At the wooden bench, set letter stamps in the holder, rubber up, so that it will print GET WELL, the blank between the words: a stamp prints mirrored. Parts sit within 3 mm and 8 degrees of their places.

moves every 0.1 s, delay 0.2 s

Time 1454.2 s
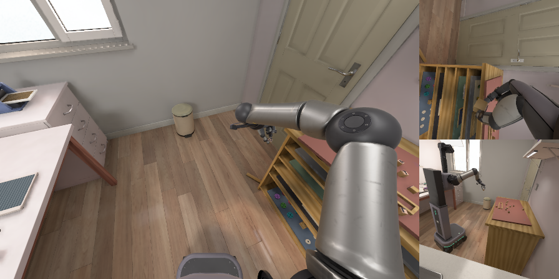C548 R561616356544582463565499576008t513524604i514552604m506538552r492537547e561546296 E500548

B534467461
B538462456
B541458451
B544455448
B546453446
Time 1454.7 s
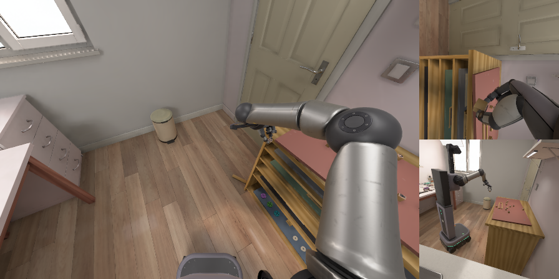C548 R561617356544582463565500576008t513524604i514552604m506538552r492537547e561546295 E500548

B546453445
B545454446
Rt502510498 B543456449
R499498498500500500500 B540460454
B535465459
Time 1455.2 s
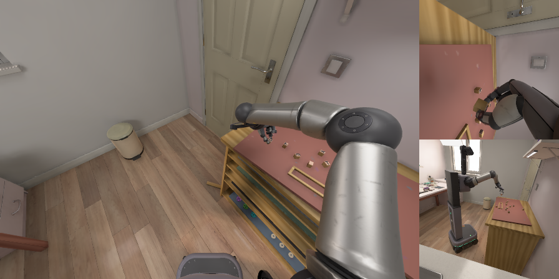C548 R560617355544582463565500576008t513524604i514552604m506538552r492537547e561546294 E500548

B529471465
B523477473
B516485481
B508492490
hold
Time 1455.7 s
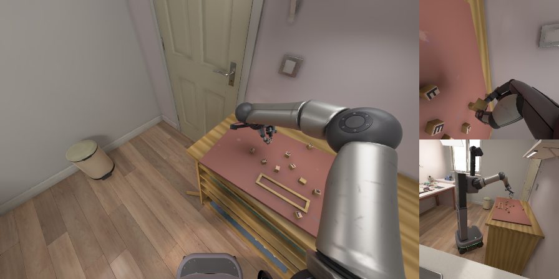C548 R560617355544582463565500576008t514524604i514552604m506538552r492537547e560546294 E500548

hold
hold
hold
hold
hold
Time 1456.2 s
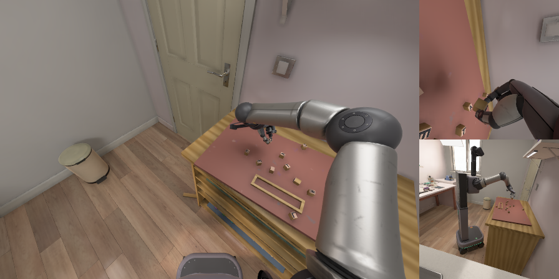C548 R560616356544582463565500576008t514524604i514552604m506538552r492537547e561546295 E500548

hold
hold
R499502498
R500506498
R501511497
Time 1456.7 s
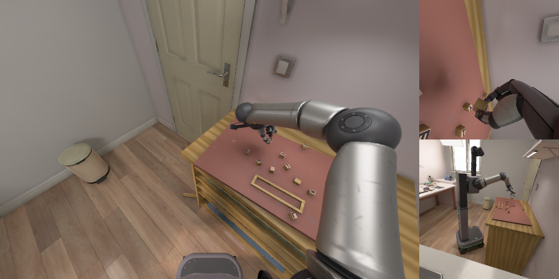C548 R561617356544582463565500576008t514524604i514552604m506538552r492537547e561547295 E500548

R501515496
R501519495
R501522494
R502523494500501500500
R502523494
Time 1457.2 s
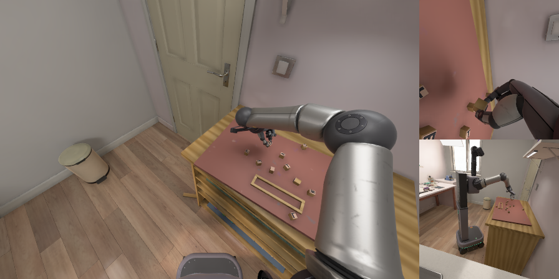C548 R561622355544582463565500576008t514524604i514552604m506538552r492537547e561548296 E500548

R502522494
R501520494
R501515495
R500511497
R500509498
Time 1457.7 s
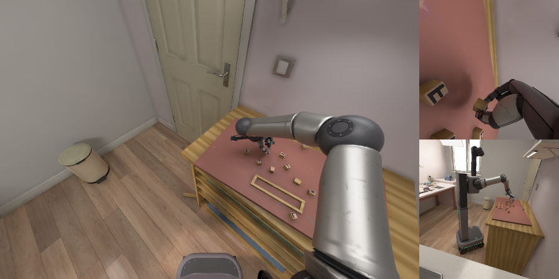C548 R562632352543582462566500575008t514524604i514552604m506538552r492537547e561553297 E500548

R499508499
R498505500
R497503501t500511497
R496501502
R495501502
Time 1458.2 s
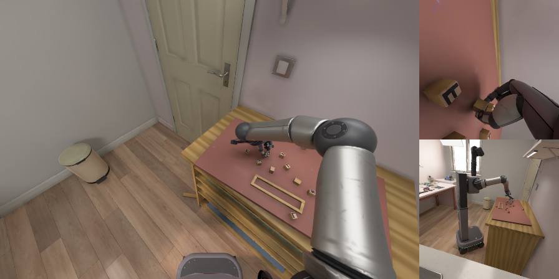C548 R563636352543582462566500575008t514524604i514552604m506538552r492537547e561555298 E500548

hold
hold
hold
hold
Rt501505499i500495499
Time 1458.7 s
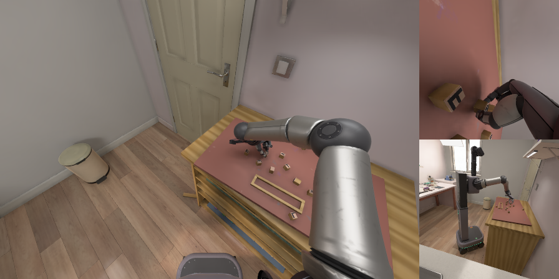C548 R561637353543582462566500575008t513524604i514552604m506538552r492537547e560556299 E500548

Rt501500500i500499500
Rt500498500i500501500
Rt500497500i501502500
R499496499t500496500i501504500
R499491499t500492500i500509500m500499502r500499502
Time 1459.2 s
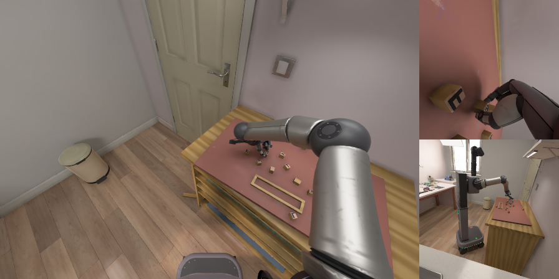C548 R561637353543582462566500575010t513523604i513553605m506538552r492537547e560556299 E500548

R499485499501500501500t500485500i499517500m500499505r500499504
R500481499502500502500t500485500i499517500r500499505
R500480498505500506500m500500505r500499505
R501481498509500510500m499500505r500499504
R501486497512500514500m499500505r500499504
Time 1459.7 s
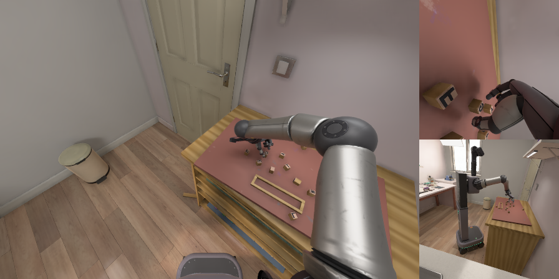C548 R561633353543583463566500575031t513509605i513569605m506537556r492535550e561553298 E500548

R502491496514500516500
R502495496516500518500
R503497496517500519500
R503498497516500519500
R502499497515500517500
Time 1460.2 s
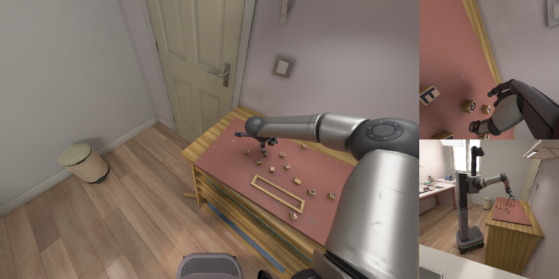C548 R562628353525594478566500576039t513504604i513574605m505537562r492534555e572548290 E500548

R501499497512500514500
R500499498509500510500
R499499498505500506500
R499499499
hold
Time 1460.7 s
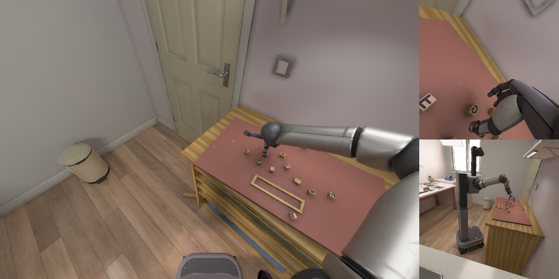C548 R562628352503600498566500576039t513504604i513574605m505537562r492534555e584550280 E500548

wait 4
R498499500
hold
hold
R499499499
hold
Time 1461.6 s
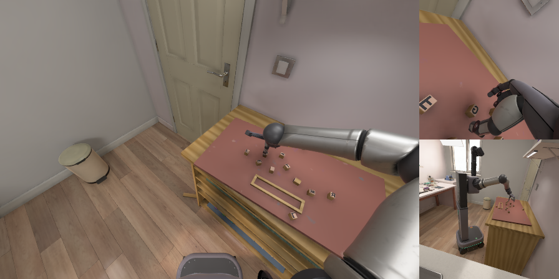C548 R562628352500600500566500576039t513504604i513574605m505537562r492534555e585550279 E500548

hold
R508495501500505500500t500506500i500493500
R518490503500510500500
R532488506500517500500
R544489509501522500500t500504500i500495500
R554492511500528500500t500504500e502507501
R561496512500531500500t500504500
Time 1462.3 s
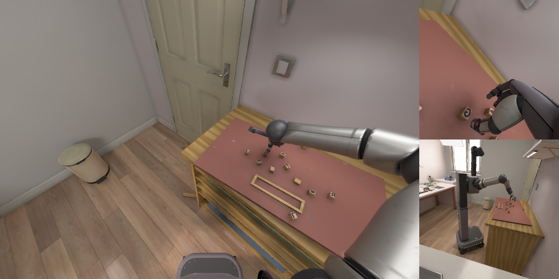C548 R567626353500600500572500569031t513509604i513568605m505537562r492534555e586550278 E500548

R565501512500533500500i500497500
R565505512500533500500t500507499i500493499m500500498r500500498
R561508511500531499500t500501500i500499500m501500500r500499500
R555511511501528499500i500502500
R544510508501523499500m500500501r500500501
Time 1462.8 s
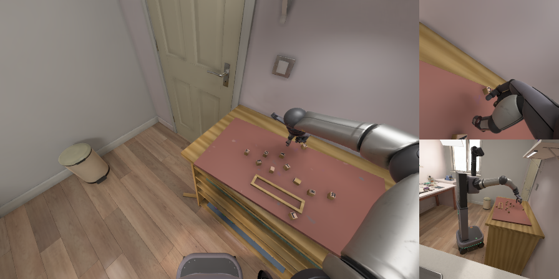C548 R592625358499600499595501531023t513514604i513562605m505537562r492534555e585554281 E500548

R533509506501517499500
R519505503501510499500
hold
hold
hold
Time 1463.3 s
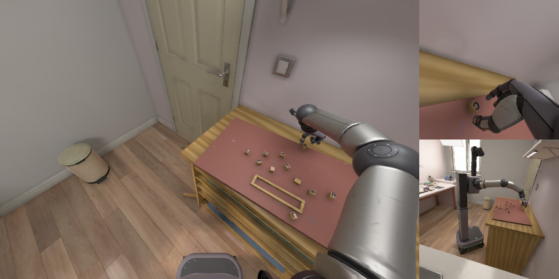C548 R610629362500600500600500500024t513514604i513564605m505537562r492534555e580562289 E500548

R499499499500500500500
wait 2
R499504500500501500500t500509500i500493500
R499509501500502500500t500512500i500489500
R499513502i500489500
R498513502500502500500t500503500i500498500
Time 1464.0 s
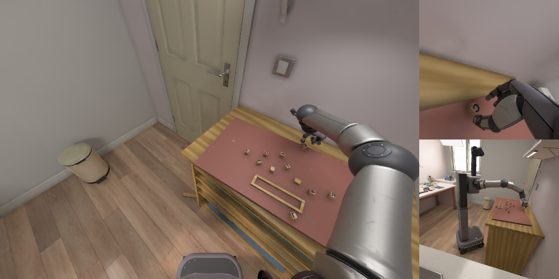C548 R611630362500600500600500498019t513518604i513561605m505537562r492534555e579563289 E500548

R498511501500502500500t500506499i500495499m500500498r500500498
R498508500t500499500i500501500m500500501r499500500
R499505500t500503499i500496499m500499500r500500499
Rt500504499i500495499m500500497r500500498
Rm500500497
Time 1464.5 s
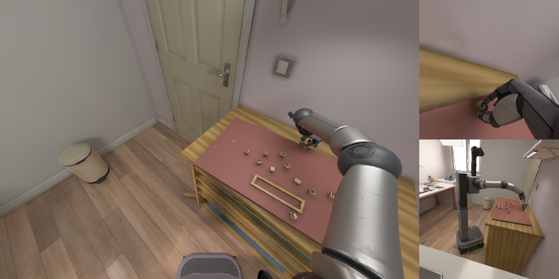C548 R611635363500600500600500496007t513526604i513554605m505537562r491534555e577566292 E500548

Ri501495499m500500497r500500498
R499499499t501505499m500500497r500500498
Ri501495499r500500498
Rm500500497r500500498
Rr500500498
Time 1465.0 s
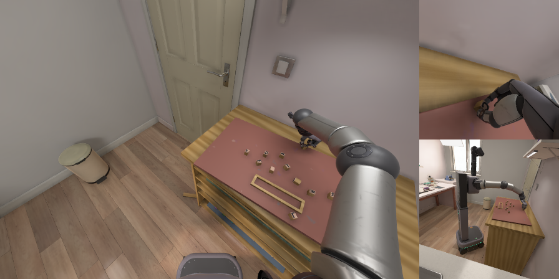C548 R611636363500600500600500496005t513527604i513552605m505537558r492534552e577567292 E500548

R499498499
R499495499t500505499i500494499m500501498r500501498
R499490499
R499484499
R499481494500503500500t500507498i501493498r500501499
R499481486500507500500t501506499i501495499m500500501r500501500
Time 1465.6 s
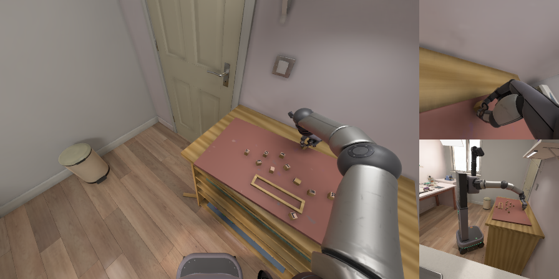C548 R611635363500600500600500496005t513527604i513552605m505537554r492535549e577566292 E500548

R498483474500512500500t501504499i501496499r500500501
R497487461500517500500i500497499m500499502
R496493450500522500500t500502499m500499503r500499502
R495500443500526500500i500498499r500499502
R495507441499527500500t500502500m500500503r500499503
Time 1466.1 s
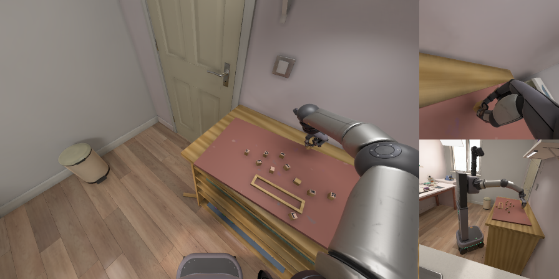C548 R611628356500600500599500484005t513527604i513552605m505537555r492535549e582560287 E500548

R495513442499526500500t500506499i501495499r500500502
R496515449499523500500t500507498i501493498m500501500r500501500
R496514459500519500500m500500498r500501498
R497510472500513500500
Rt501505499i501494499m500500498
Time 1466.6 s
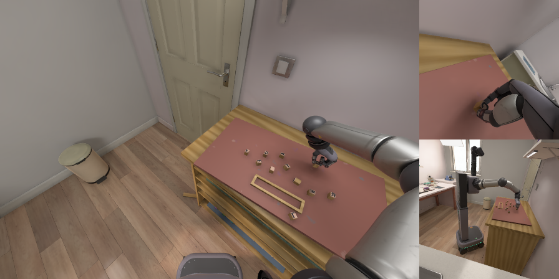C548 R609631333500600500586500450005t513527604i513552605m505537558r492535552e591557275 E500548

R499502494499503500500t501506498i501493498r500500499
R499500498t501507498r500500499
Rt501506499i501494498m500500499
Rt501505499i501496499
Ri501495499
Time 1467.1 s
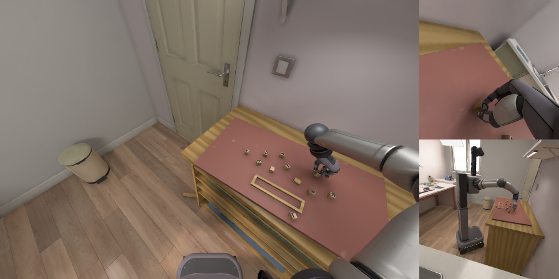C548 R608634326500600500580500440005t513527604i513551605m505537555r492535549e594558272 E500548

R500502500t500505499i500496499m500500501
R500504500t500504499i500496499r500500501
R500505500t500503499i500497499m500500502
R499504499t500502499i500498499m500500502r500499502
Rt500502500m500500503r500499502
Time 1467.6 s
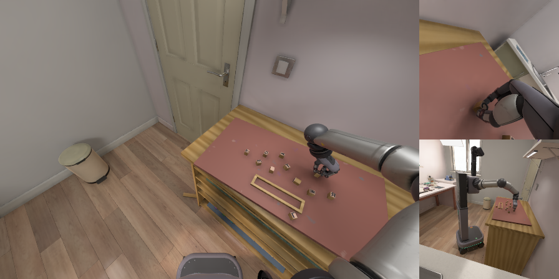C548 R608635326500600500580500440005t513526604i513551605m505537555r492535549e593559272 E500548

Rr500499502
Rt501507499i501494499m500500501r500500501
Rt501508498m500500499r500501499
Rt501507498m500500498
Rt500505499i500495499m500500498r500501498
Rt500502499i500498499m500500499r500499500
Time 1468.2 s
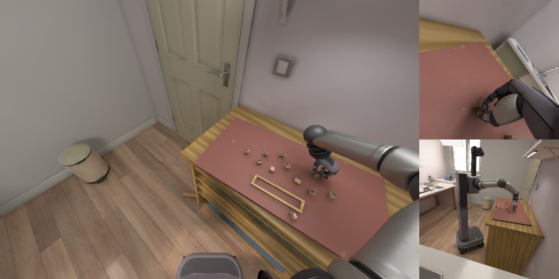C548 R609636326500600500580500440005t513527605i513551605m506537558r492535551e593559272 E500548

Rt500499500i500500499m500500501r500499501
Rt500499500i500502500
Rt500498500i500503500
Rt500496500i500504500
Rt500492500i500508500m500500502r500500501
